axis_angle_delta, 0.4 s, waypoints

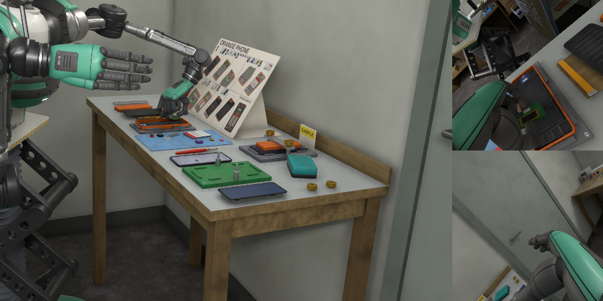R 394 -346 1167, 54 82 -20, 84 -54 9, 96, tips 15 -12 123, 21 106 124, 4 106 125, -13 107 122, -28 104 102. L 381 428 855, 7 4 -100, 86 50 8, 12, tips 17 -27 107, 17 -66 108, 6 -43 69, -10 -41 61, -22 -40 55. Camera 645 -1410 1354, -4 95 -31, 100 7 7

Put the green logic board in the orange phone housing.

right position: 0.0 -0.1 0.0
left position: 0.2 1.9 -1.1; rotation: 0.93 -0.16 -0.33 0.6; gripper: 0.9; thumb: 0.0 -0.2 0.0; index: 0.0 0.3 -0.1; middle: 0.0 0.0 0.0; ring: 0.0 0.0 0.0; little: 0.0 0.0 0.0
